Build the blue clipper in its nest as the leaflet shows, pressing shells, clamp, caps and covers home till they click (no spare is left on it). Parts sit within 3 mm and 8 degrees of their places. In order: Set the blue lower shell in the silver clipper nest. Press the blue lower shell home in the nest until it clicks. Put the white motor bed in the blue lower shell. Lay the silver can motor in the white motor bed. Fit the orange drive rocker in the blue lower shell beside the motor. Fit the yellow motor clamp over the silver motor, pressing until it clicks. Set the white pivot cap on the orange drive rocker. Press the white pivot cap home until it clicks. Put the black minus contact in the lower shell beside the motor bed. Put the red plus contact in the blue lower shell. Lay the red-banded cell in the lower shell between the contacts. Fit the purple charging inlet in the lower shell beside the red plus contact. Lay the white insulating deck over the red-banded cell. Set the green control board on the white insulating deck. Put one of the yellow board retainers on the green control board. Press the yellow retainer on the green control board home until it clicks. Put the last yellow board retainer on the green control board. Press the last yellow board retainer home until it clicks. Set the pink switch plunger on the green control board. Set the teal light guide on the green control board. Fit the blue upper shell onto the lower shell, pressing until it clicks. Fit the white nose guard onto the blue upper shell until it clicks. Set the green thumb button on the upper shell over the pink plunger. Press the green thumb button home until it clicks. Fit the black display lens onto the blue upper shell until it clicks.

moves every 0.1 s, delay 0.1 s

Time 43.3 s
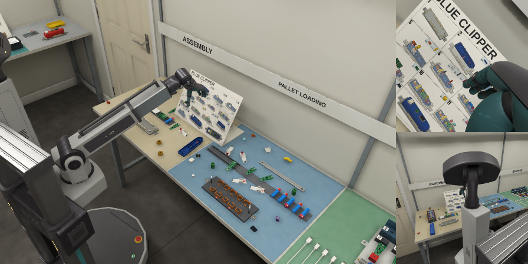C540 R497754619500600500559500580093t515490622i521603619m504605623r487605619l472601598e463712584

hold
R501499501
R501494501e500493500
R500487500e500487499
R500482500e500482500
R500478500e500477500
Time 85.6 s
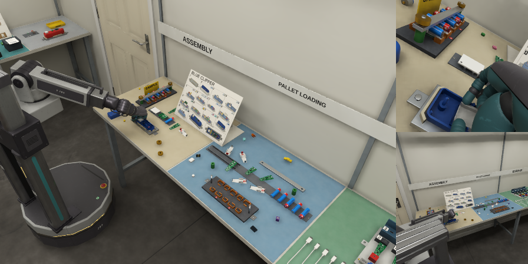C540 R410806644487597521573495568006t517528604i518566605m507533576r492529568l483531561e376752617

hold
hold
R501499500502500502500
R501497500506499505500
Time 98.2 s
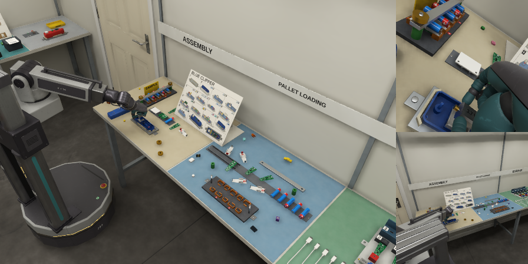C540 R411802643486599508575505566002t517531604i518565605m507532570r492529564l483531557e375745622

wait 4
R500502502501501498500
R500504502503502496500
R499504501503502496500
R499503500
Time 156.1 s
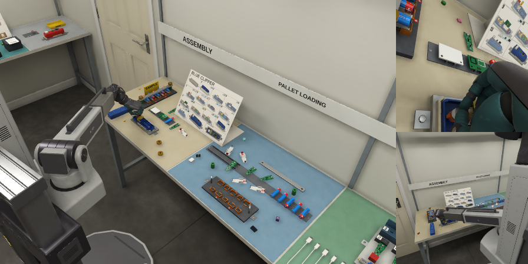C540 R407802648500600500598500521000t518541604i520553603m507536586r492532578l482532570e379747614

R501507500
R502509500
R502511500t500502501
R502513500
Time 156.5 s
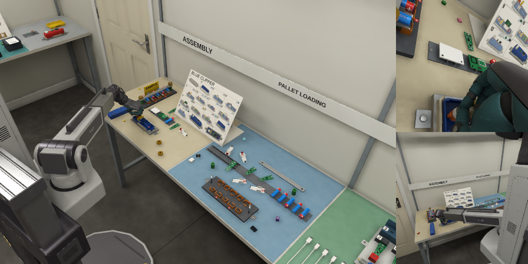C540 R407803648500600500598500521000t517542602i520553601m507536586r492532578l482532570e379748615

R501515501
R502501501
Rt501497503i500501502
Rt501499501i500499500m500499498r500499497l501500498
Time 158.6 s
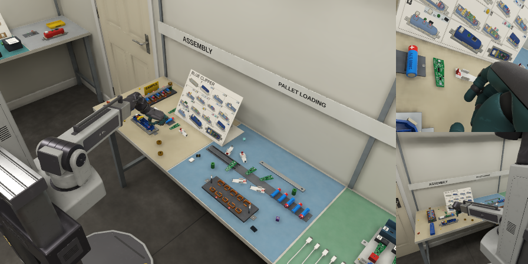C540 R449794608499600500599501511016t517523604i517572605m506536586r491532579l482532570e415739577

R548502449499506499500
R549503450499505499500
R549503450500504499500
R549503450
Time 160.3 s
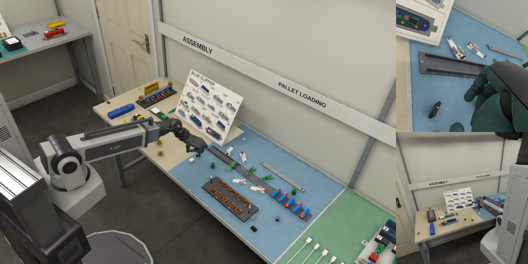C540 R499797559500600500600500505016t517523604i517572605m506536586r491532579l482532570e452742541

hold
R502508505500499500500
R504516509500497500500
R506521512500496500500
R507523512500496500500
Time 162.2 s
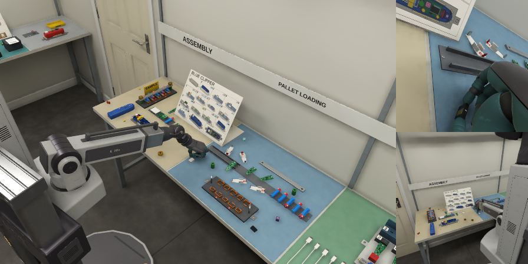C540 R501810565500600500599500510005t518529603i518564604m506535583r491531576l482532567e455753545

Rt501510496i502491496m500498496r500499496l502500496
Ri501491496m500499496r500499496l502500496
Rm500499496r500499496l501499496
Rm500499496r500499496l500499496
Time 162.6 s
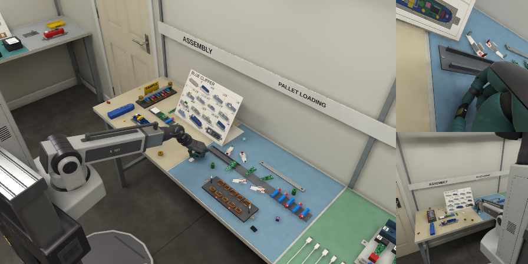C540 R501810565500600500599500510004t518530604i518564604m506533579r491529572l484531562e455753545

R501500500m500499496r500499496l500499497
R501493500m500499496r500499496l500500497
R500485502m500499496r500499496
R493478507500499501500m500499496r500500496
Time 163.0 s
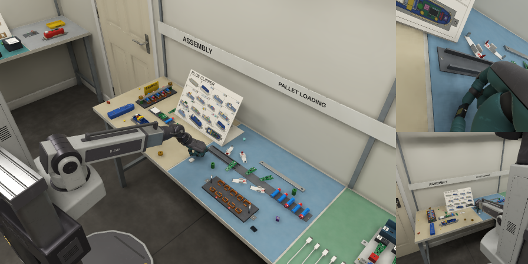C540 R501807565500600500599500510003t518530604i518564604m507532574r492528568l483530558e455750545

R485475514500498501500
R473474524500496501500m500500497r500500497l500501499
R464475533500495501500
R457479538500493501500
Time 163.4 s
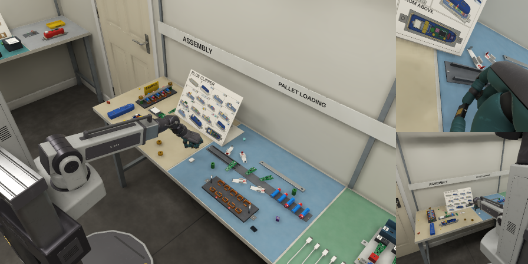C540 R490796574499600500599501515003t518530604i518564604m507532570r492528565l483531556e446741550

R455483540501491501500r500501497
R453489541501489502500
R453495541500487502500
R453499542500486502500
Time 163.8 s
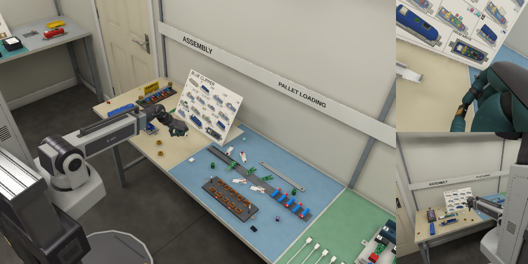C540 R470791590498600499595502530003t518530604i518564604m507532570r492529564l483531556e430736560

R454500543501487502500
R454499544501488501500
R454498544500489501500
R454498545500490502500
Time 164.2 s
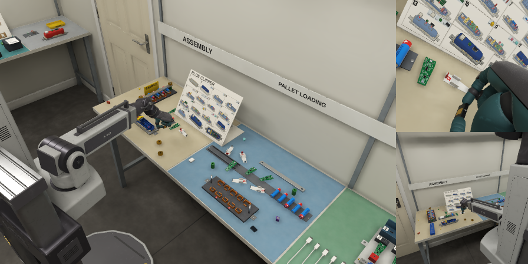C540 R449790608498600499589503546003t518530604i518564604m507532570r492529564l483531556e416735571

R455499545500490502500
R455501545501490501500
R455504544501490501500
R459508542500491501500
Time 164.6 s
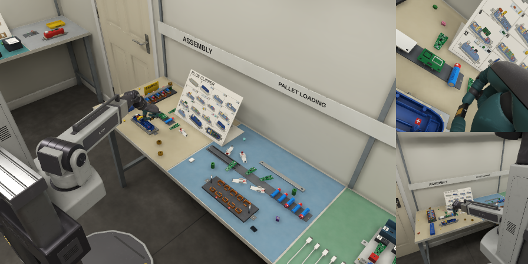C540 R429790626497600498581504558003t518530604i518564604m507532570r492529564l483531556e403736584

R465512537500493501500
R475517526501495501500
R486520514501497501500
R495521506
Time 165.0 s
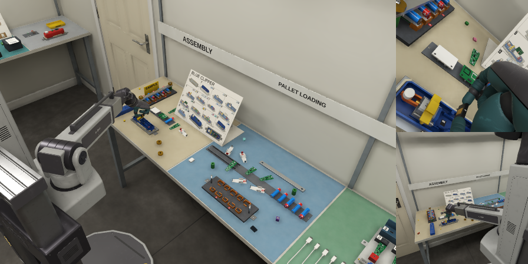C540 R417797637497600498577504564003t518530604i518564604m507532570r492529564l483531556e395741593

R499520502t500510495m500501500
R501513500
hold
hold
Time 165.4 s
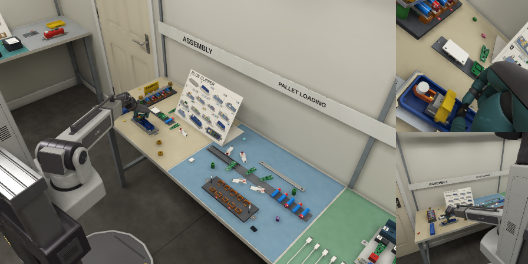C540 R417802637496600498576504564003t518530604i518564604m507533570r492529564l483531556e394746594

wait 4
R501500499
hold
hold
hold
R501501500501499499500
R501503500502497496500
R501504500503497495500
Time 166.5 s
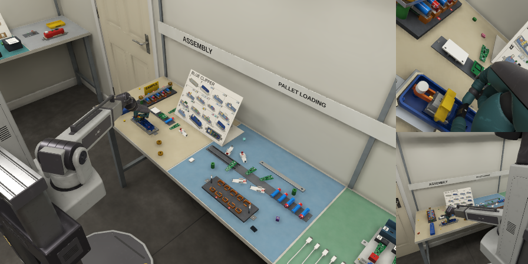C540 R417803637497600499576503565003t518530604i518564604m507533570r492529564l483531556e394747593

R501504500
R501504500
R501504500t500510494i501491497
hold
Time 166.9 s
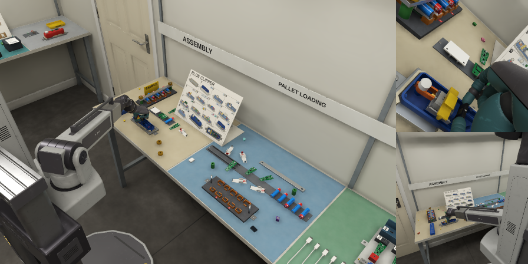C540 R417805637501600501574498567003t518530604i518564604m507533570r492529564l483531556e393749592

R502501499
R503501498
hold
hold
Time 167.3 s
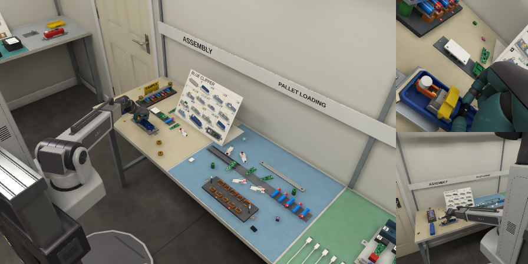C540 R417805637501600501574498567003t517531604i518565605m507533570r492529564l483531556e393749591

R501502500
R501503500
R501503500
R501502500
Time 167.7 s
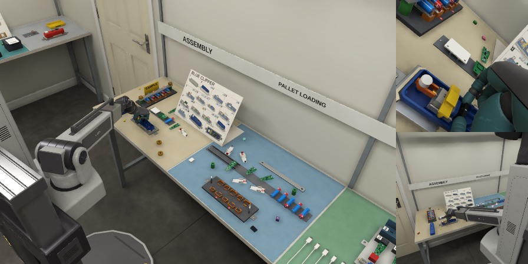C540 R417806637501600501574498567003t517531604i518565605m507533570r492529564l483531556e393750592

hold
R501501500
hold
hold
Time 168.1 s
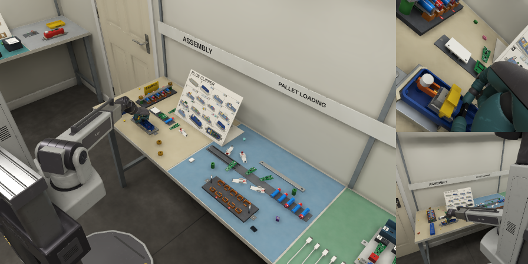C540 R417806637501600501574498567003t517531604i518565605m507533570r492529564l483531556e393750592

Rt500505497i501494497r500500499
Rt500501500i500499500r500500499l500500501
Rt500499500i500501500r499500500l499500500
Rr499500500l501500500
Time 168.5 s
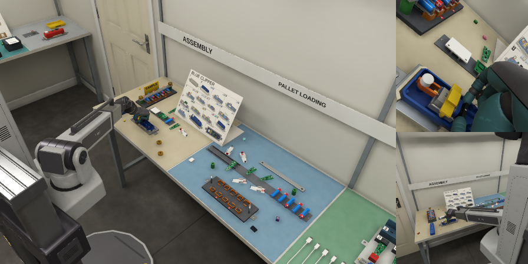C540 R417806637501600501574498567004t517530604i518566606m507533570r492529564l483531556e393750592

Rt500499500i500501500r500500499l501500500
Rt500498500i500501500r501500500l501500500
Rt499495500i499505500m500500501r500500501l500500501
Rt499493500i499506500m500501508r500501507l500500506
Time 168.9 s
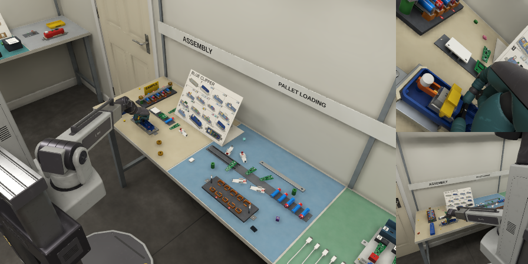C540 R417806637501600501574498567007t517529604i518568606m507533570r492529564l483531556e393750592

Rt500496500i500504499m500502509r500501506l500500509
Rm500502509l500500510
Ri500502500m500502508r500501503l500500504
Rm500502507r499501503l500500505
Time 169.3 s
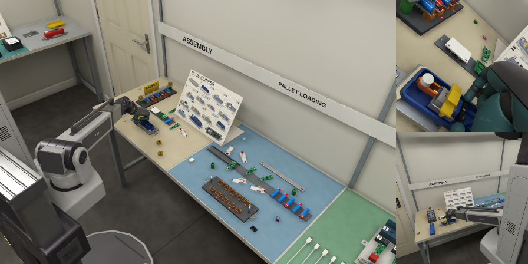C540 R417806637501600501574498567015t517524604i517572605m507534580r492530571l482531564e393750592

Rm500502506r499501503l500500504
Rr499501503
Rr500501503l500501502
R501496500l501501502
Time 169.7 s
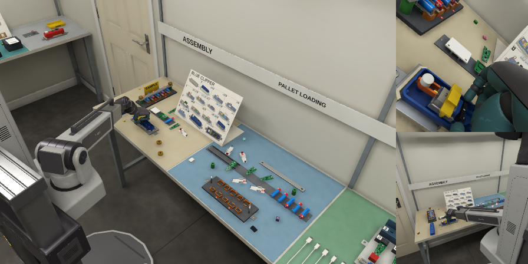C540 R417806637501600501574498567016t517524604i517572605m507536586r491531576l482531568e393750592

R501487500i499501500r500500502
R499478502500498500500l500501502
R496472506499494500500i500499500
R489473512499487499500i500499500l500501501
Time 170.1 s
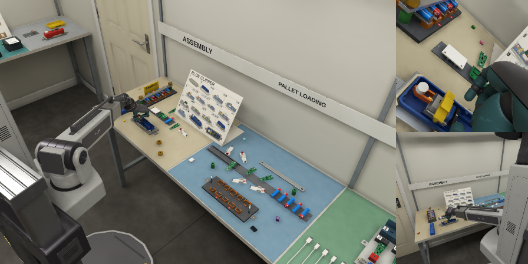C540 R416798638501600501572499570016t517524604i517573605m507537587r491531578l481532570e393743592

R479479522498477498500
R471487530498469497500
R467493534498464496500
R465498536498463495500
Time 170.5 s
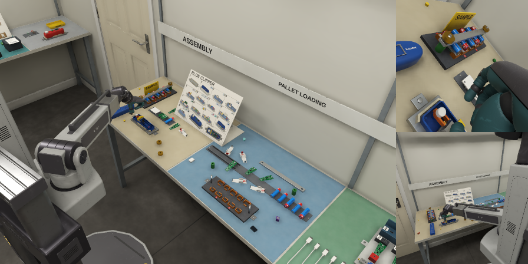C540 R405792649506600499538498593016t517524604i517572605m507537587r491531578l482532570e390738598

R464501537498463495500
R463502537499464494500
R461504537501465493500
R459505537502465492500
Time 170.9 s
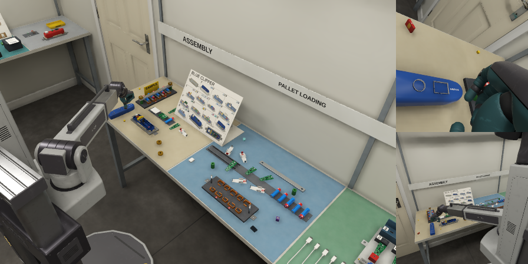C540 R388793664516599503486499599016t517524604i517572605m507537587r491531578l482532570e384739611

R459506537502466492500
R460505537503466494500
R460505537503465495500
R462505535504465496500
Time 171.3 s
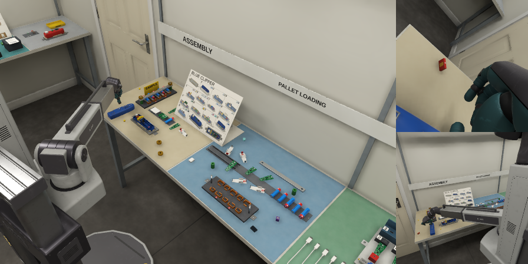C540 R371795680522596516440500580016t517524604i517572605m507537587r491531578l482532570e377741627

R465504533504467497500
R471503528504472498500
R480503520503480499500
R488502512501488500500
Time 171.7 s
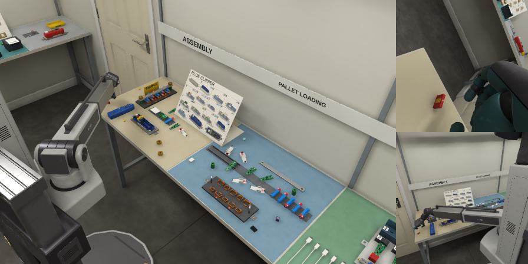C540 R358796692518594529414500550016t517524604i517572605m507537587r491531578l482532570e374743641

R495501505500494501500
hold
hold
R500507500500499500500
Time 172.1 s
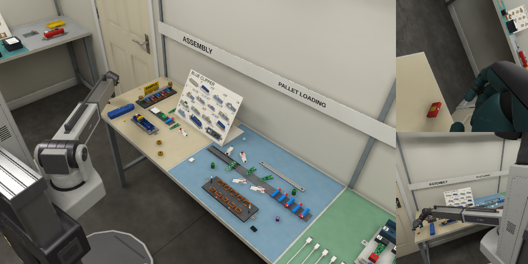C540 R356797693515594530411500546016t517524604i517572605m507537587r491531578l482532570e374744644

R498514501500496500500
R496522502500493500500
R495527502500491500500
R496525502500493500500
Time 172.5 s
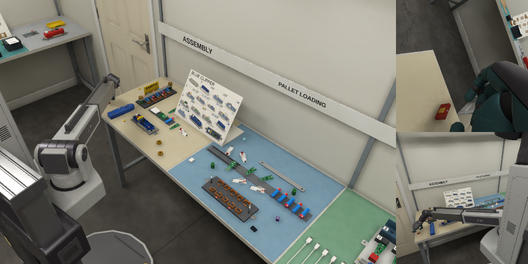C540 R354805693513594531407500537016t517524604i517572605m507537587r491531578l482532570e373751646

R499518501t500502500i500498500
R501510500t500501500i500499500
Rt500504499i501496499m500499499r500500498l501500499
Rt500502500i500498500m499500500r500500499l501500500
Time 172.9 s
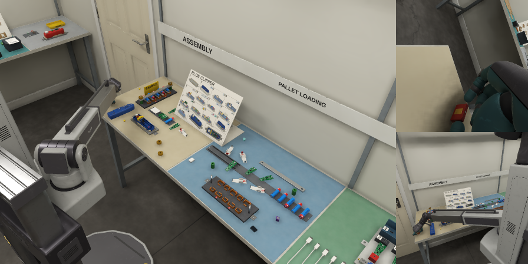C540 R353810694512594532406500535014t517525604i517571605m507536586r491531578l482532570e374756647

Rt500502499i500497499
Rt500499501i500500501m500500501r500500501
Rt500499500i500499500r500499500
Rt500503499i501495498m500499498r500499497l501500499
Rt500502500i500498500m500501500r500500499l500500501
Rt500503499i500497499m500500499l501500500
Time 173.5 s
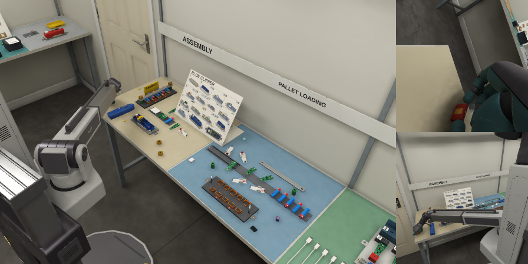C540 R353810694512594532406500535008t517528603i518566604m506536585r492531577l482532569e374756647

Rt501506498i501495498m500499497r500499497l501500498
Rt501510497i502491496m500498496r500499496l502499496
Rm500498496r500499496
Ri501491497m500498496r500499496l502499496
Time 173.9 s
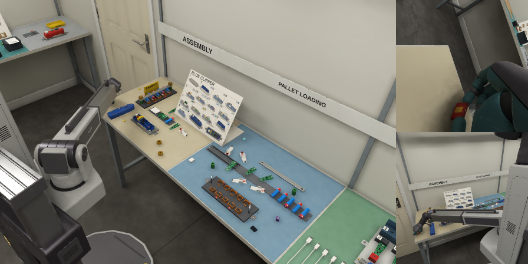C540 R353810694512594532406500535004t518530603i519565604m506534582r492530575l483531566e374756647

Rt501509497m500499496r500499496l501499496
Rt501509496m500499496r500499496
Rm500499496r500499496l501500496
R501499500m500499496r500499496
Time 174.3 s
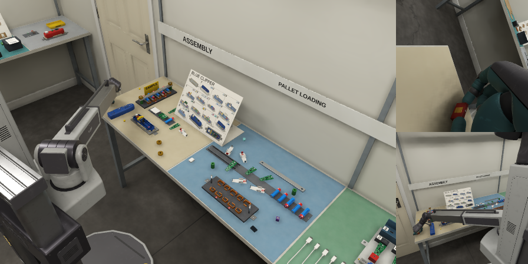C540 R353810694512594532406500535003t518530604i518565604m507533578r492529571l483530562e374756647

R501492499m500499496r500499496l501500497
R503482498m500499496r500499496
R510474492500497500500
R518472484500493500500m500500497r500500497l500501499
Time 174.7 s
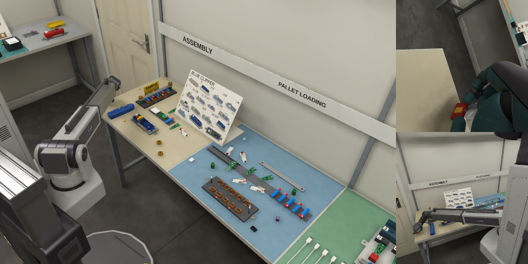C540 R355804692512594532406500534003t518530604i518565604m507532573r492528567l484530558e375750646

R530472472500489500500
R540475463500486500500
R546479457499484500500m500501498r500501497
R548483456499483500500
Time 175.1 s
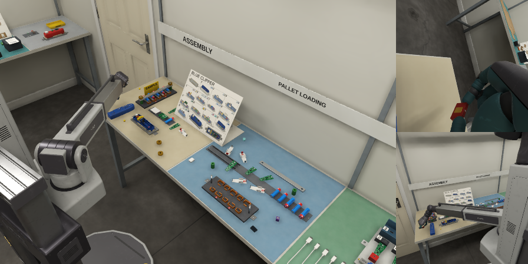C540 R370793679506594534401501515003t518530604i518565604m507532571r492528565l483531557e391741637

R548487455499482500500
R548489455499482499500
R548492454499481499500
R548495453499480499500
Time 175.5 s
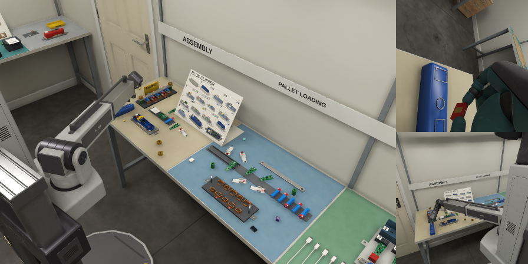C540 R390788660498594535401502489003t518530604i518565604m507533570r492529564l483531557e411736626

R548498453499480499500
R549501455498479499500
R550503456498479499500
R550505457499479499500
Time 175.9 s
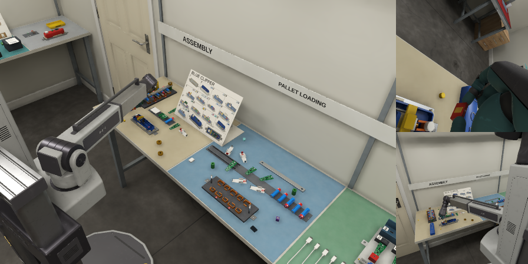C540 R407788644490594533407502463003t518530604i518565604m507533570r492529564l483531557e425735619

R547509458499480499500
R542514463499482499500
R531520473499487499500
R520524484499492499500
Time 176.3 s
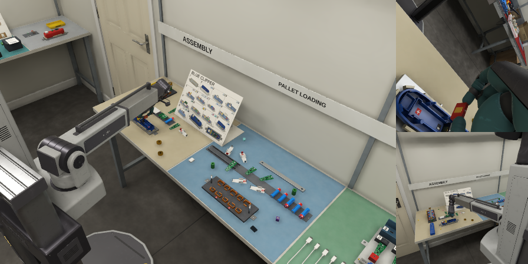C540 R427793627482594529421503439003t518530604i518565604m507533570r492529564l483531557e443740611

R510525492
R504522498
R501514500
hold
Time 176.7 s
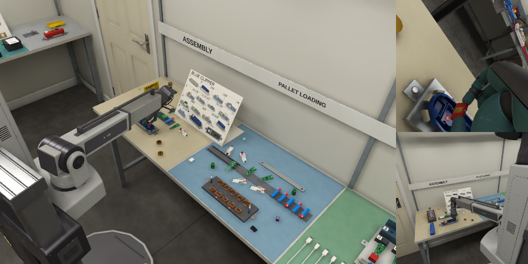C540 R429802625481594527423503436003t518530604i518565604m507533570r492529564l483531557e445748611

hold
hold
R501501500500499501500
R501504500501497502500
R501505500502497502500
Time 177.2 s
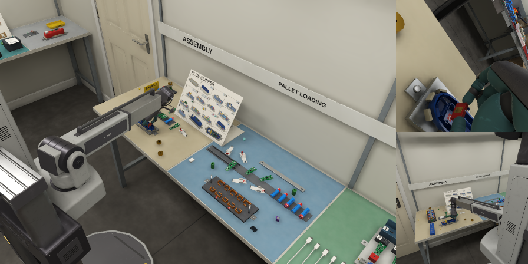C540 R429802625481594527423503436003t518530604i518565604m507533570r492529564l483531557e445748611

R501504500501498501500
R501503500
R500502500
R500502500
